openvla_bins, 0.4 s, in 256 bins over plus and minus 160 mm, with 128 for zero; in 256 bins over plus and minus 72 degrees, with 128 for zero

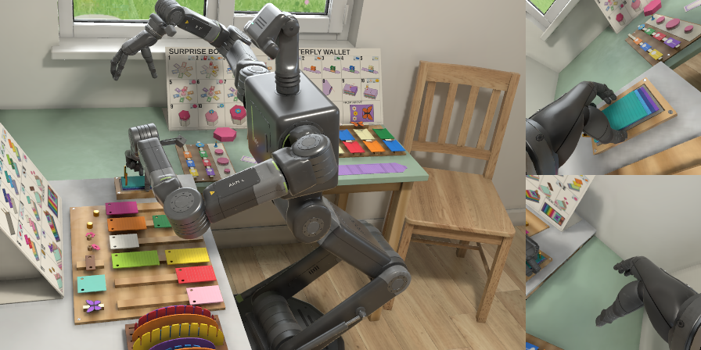R -389 -304 2054, -10 86 50, -94 8 -33, 96, tips 15 -12 123, 21 106 124, 4 106 125, -13 107 122, -28 104 102. L -343 12 1972, -8 85 52, 25 52 -81, 67, tips 15 -6 125, 24 -88 125, 6 -87 125, -10 -40 65, -22 -39 59. Base. Camera 1060, 10 -86 -50

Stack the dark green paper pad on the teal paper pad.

128 128 128 128 128 128 255 128 128 128 128 128 128 128 128 128 128 128 128 128 128 128 132 109 114 128 128 128 178 128 128 128 128 128 128 128 128 128 128 128 128 128 128 128 128 128 128
